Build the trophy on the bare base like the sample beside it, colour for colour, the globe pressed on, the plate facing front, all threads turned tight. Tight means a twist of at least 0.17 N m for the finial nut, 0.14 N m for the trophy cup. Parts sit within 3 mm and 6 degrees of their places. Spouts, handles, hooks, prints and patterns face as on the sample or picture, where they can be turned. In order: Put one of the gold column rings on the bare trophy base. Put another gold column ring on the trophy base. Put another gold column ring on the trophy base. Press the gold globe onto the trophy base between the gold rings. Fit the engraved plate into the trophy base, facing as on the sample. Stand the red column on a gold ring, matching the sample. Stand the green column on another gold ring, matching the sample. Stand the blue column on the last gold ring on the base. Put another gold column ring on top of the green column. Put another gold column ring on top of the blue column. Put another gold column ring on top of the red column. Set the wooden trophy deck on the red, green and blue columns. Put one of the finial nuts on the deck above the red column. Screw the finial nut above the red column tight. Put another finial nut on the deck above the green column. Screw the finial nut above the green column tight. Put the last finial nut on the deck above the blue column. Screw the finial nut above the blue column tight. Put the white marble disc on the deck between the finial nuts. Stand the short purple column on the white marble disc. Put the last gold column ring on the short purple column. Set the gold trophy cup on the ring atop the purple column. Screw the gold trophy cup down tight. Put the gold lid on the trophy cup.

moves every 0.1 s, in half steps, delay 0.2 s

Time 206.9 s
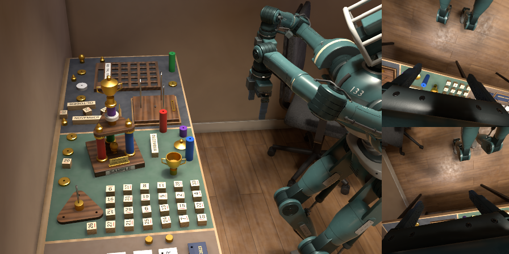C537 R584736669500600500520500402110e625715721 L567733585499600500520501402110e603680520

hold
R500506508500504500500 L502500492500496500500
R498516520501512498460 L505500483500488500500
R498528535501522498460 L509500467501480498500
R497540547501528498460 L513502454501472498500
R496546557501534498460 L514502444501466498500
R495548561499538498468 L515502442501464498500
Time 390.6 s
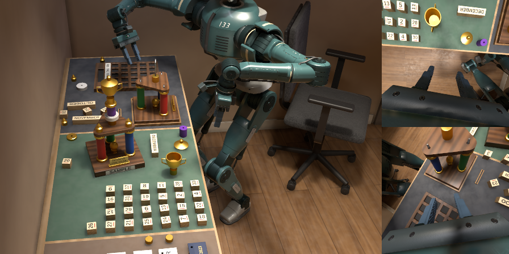C537 R444763717536588469435500424042e449721804 L535754593485599500501501600054e617703600

R440532587512488516500
R439532589512488516500
R439532589512486516500
R439532589512486516500
R439532589512486518500
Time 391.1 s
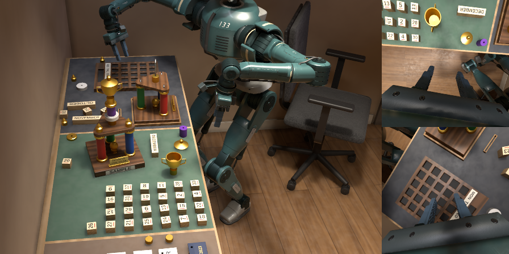C537 R428772740525595483445500417042e456717812 L535754593485599500501501600054e617703600

R440532587512488518500
R440530587510488517500
R440530585510488517500
R441528583510488517500
R448526574508488515500
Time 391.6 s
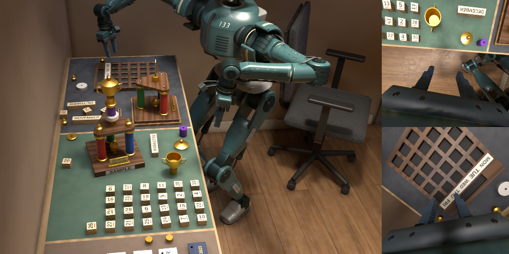C537 R412780764511599494455500411042e460714816 L535754593485599500501501600054e617703600

R453524563506490514500
R463522550505492512500
R476524533502494507500
R489520518501498504500
R496514507501500502500
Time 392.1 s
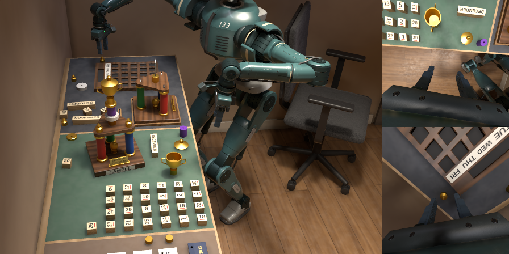C537 R401786779501600500462500407042e462713817 L535754593485599500501501600054e617703600

R497506503
hold
R500502500
hold
hold
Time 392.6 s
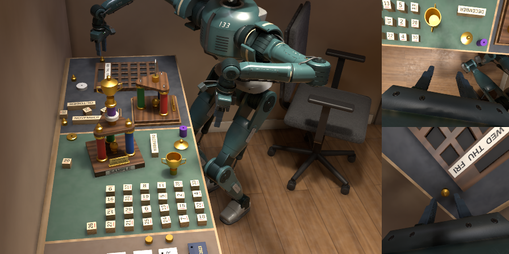C537 R400789780500600500463500407042e461713817 L535754593485599500501501600054e617703600

hold
R500516500
R499534502
R499546502
R500546500
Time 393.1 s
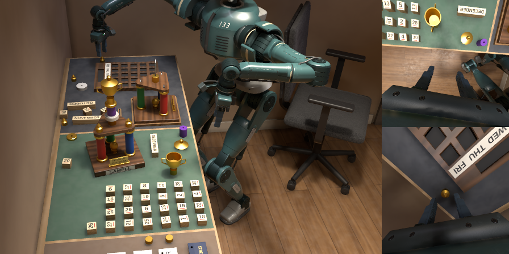C537 R400793781500600500463500407042e461714816 L535754593485599500501501600054e617703600

R501538498
R500526500
R500514500
hold
hold
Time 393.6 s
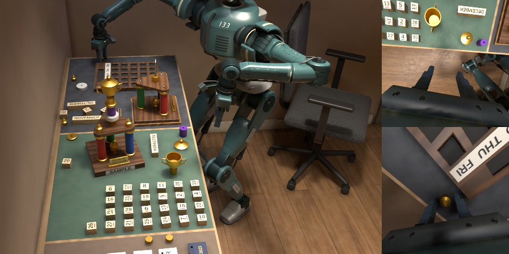C537 R399801780500600500463500407042e459716815 L535754593485599500501501600054e617703600

R502500501500500500460
R500500500500500500460
R500500500500500500463
hold
hold
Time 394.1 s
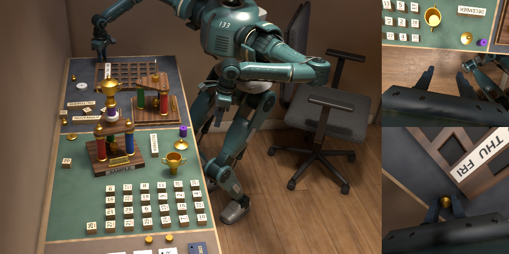C537 R400801780500600500463500407024e459716815 L535754593485599500501501600054e617703600

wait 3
R500478500
R501456498500498500500
R501440488500494500500
R504434472500488500500
R509434448500476500500
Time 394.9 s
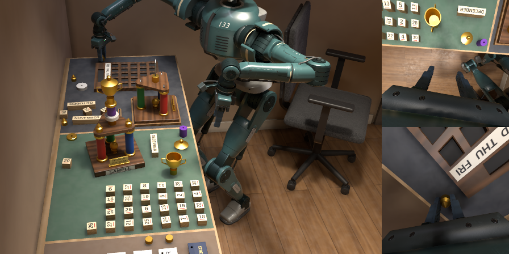C537 R400793779499600500465500407024e460714816 L535754594485599500501501600054e617703600

R513438431500468500500
R514442421500464500500
R515440417500462500500
R516440415499462498500
R520438416499464498500
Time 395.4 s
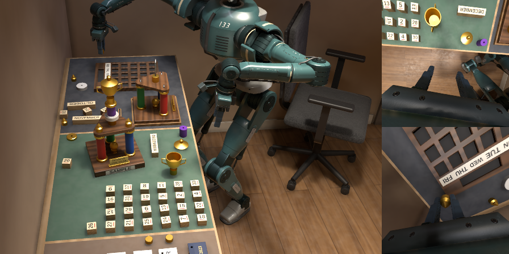C537 R403778764499600500489500401024e457716813 L535754593485599499501501600054e617703600

R532440418500468500500
R545442421500474500500
R560446430500482500500
R570452437500488500500
R582460446
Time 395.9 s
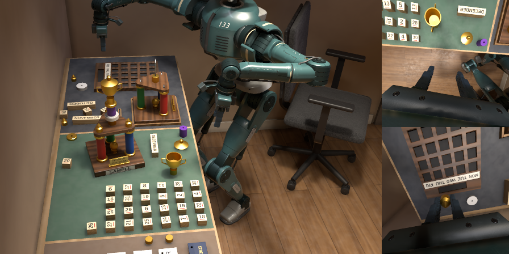C537 R412762743499600500517500402024e450721805 L535754593485599499501501600054e617703600

R590466453499502498500
R596472461499510498500
R601474466498514499500e488494482
R602476469501514498500
R602476469501514498500
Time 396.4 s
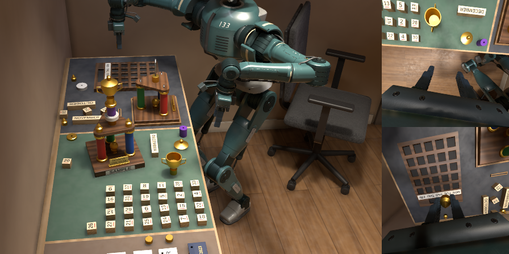C537 R435752730499600500517500401024e446721799 L535754593485599500501501600054e617703600

R601478466499514498500e473490451
R603476467499514498500e471466448
R602476469501514498500e469454439 Le498502499
R601476466501514498500e470450423
R601478460499514498500e473446407
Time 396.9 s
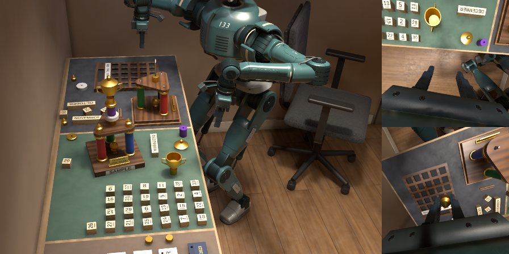C537 R462746722499600500505500400024e439716786 L535754594485599499501501600054e617703600

R596482448499512498500e477450383
R580490431501508498500e483462368
R562496414e495470365
R534508402499500498500e508468392
R509516396499494498500e512482416
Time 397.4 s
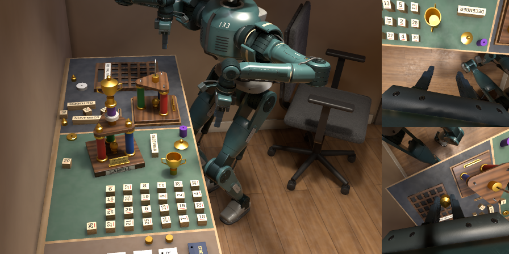C537 R486742708499600501495500400024e434704754 L535753593485599499501501600054e617703600

R487520392498490499500
R476524393498488499500
R471526398498488499500
R471524406498488499500
R472522415498490499500
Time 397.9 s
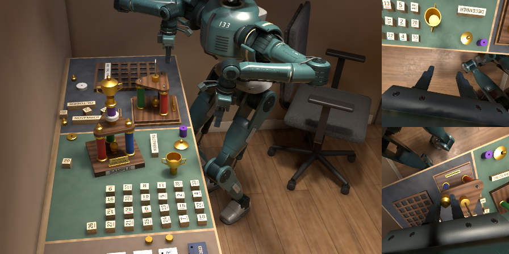C537 R485747678500600501504501400024e437705734 L535754593485599499501501600054e617703600

R475522426498492499500
R482522447498494501500
R487522467
R492516483500498500500
R496508493
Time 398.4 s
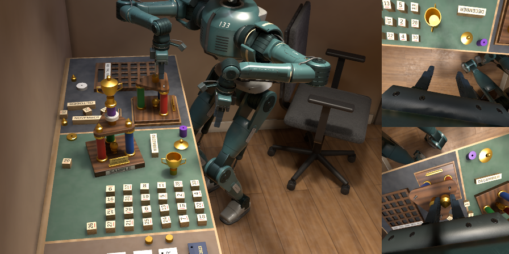C537 R480752663500600500510500401024e441708725 L535754593485599499501501600054e617703600

R499504498
hold
hold
hold
hold
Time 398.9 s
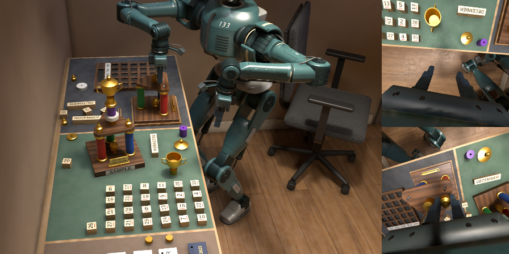C537 R479754661500600500511500401024e441709724 L535754593485599500501501600054e617703600

R511504499499500498500
R519508499
R521510500499500498500
R518510501
R510512501501500498500
R504512499
R501514498
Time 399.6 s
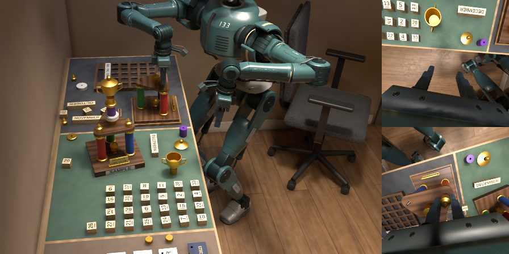C537 R484756661502600499511499401024e441710723 L535754593485599500501501600054e617703600

R500514500
R500510500
R500504500
hold
hold
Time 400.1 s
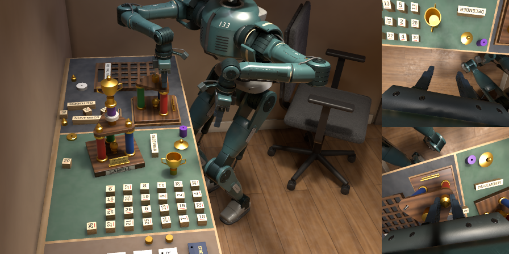C537 R484759661502600500511500401024e441712723 L535754593485599500501501600054e617703600

R500500500500520500506
R500502500500558500500
R500504500500584500500
R500504500502594499500
R501504498502596499500
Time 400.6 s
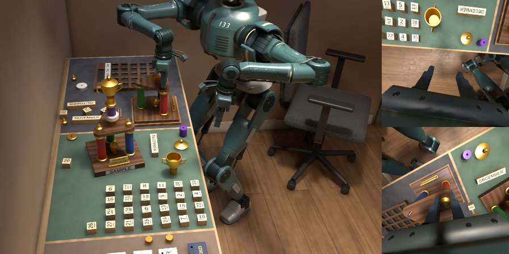C537 R484759661502600499467500406024e441712723 L535754593485599500501501600054e617703600

R501502498502596501500
R501502498500594500500
R500502500500596500500
R500502500502596501500
R500502500502596499500
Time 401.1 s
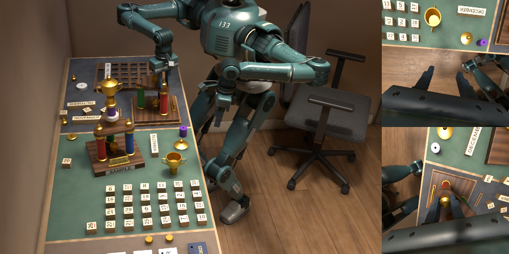C537 R484760661502600499410502457024e441711723 L535754594485599499501501600054e617703600

R500504500502596499500
R500504500502590499500
R500504500502556499500
hold
hold
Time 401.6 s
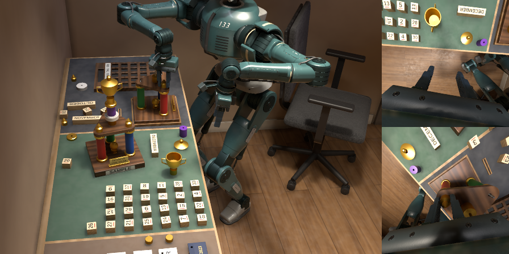C537 R483760661502600499406502533024e441710723 L535754594485599499501501600054e617703600

R500504500500500500500
hold
hold
R500500500500500500500
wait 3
R500502500500454500510
R502502501500410500507
R502502501498390499500
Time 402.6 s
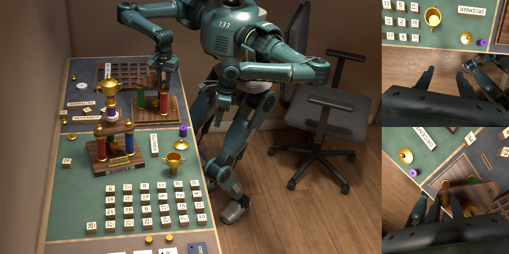C537 R483760661502600499403502522030e441710723 L535754593485599500501501600054e617703600

R500500500498390499500
R500498500498390499500
R500498500498390499500
R500498500498390501500
R500498500498390501500
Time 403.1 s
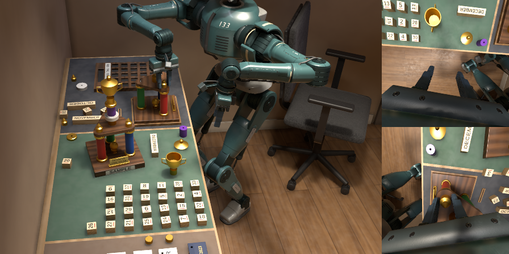C537 R484760661503600500429502430031e441712723 L535754593485599500501501600054e617703600

R500500500498392499500
R500500500500404500489
R500500500500478500500
R500500500500562500500
R500500500502602501500
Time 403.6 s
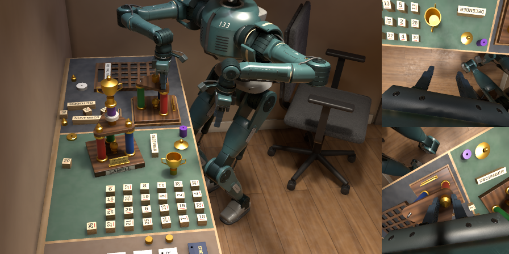C537 R484760661502600500501500400025e441713723 L535754593485599500501501600054e617703600

R500500500502610501500
R500500500502610499495
R500500500502610499500
R500500500502610499500e499490502
R500500500502612499500
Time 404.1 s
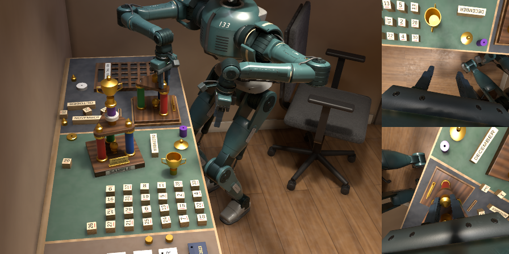C537 R484760661502600499421501439024e441712723 L535754593485599500501501600054e617703600

R500500500502610501500
R500500500502596501510
R502500501500520500507
R500500500500440500500
R500500500498398499500
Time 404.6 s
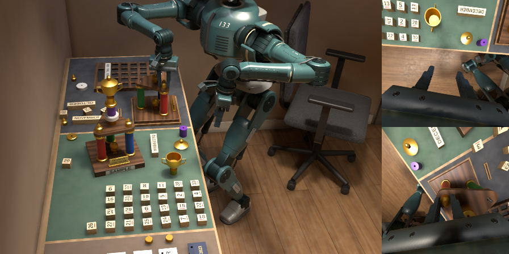C537 R484760661502600499403502524030e441711723 L535754593485599500501501600054e617703600

R500500500498390499500
R499500502498388499500
R500500500498390499500
R500500500498390501500
R500500500498390501500
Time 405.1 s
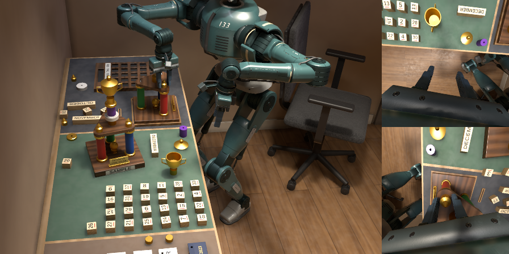C537 R484760661503600499422502437031e441713723 L535754593485599500501501600054e617703600

R500500500500390500500
R500500500500404500489
R500500500500480500500
R500500500500560500500
R500500500502602501500
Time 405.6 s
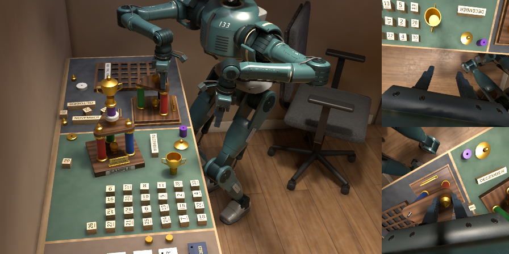C537 R484760661502600500501500400025e441714723 L535754593485599500501501600054e617703600

R500500500502610501500e499486502
R500500500502610501495
R500500500502610499500
R500500500502610499500
R500500500502610499500
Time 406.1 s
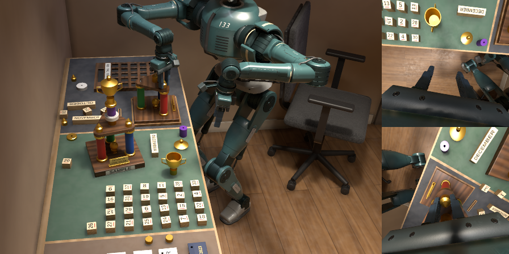C537 R484760661502600499421501439024e441711723 L535754593485599500501501600054e617703600

R500502500502610499500
R500502500502596499510
R502500501501520498507
R502500501500440500500
R502500501500398500500
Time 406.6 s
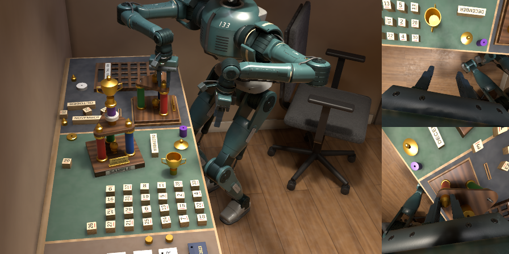C537 R484760661502600499403502524024e441710723 L535754593485599499501501600054e617703600

R502500501498390499500
R500500500498390499500
R498500499498390499500
R500500500500390500500
R500500500500390500500
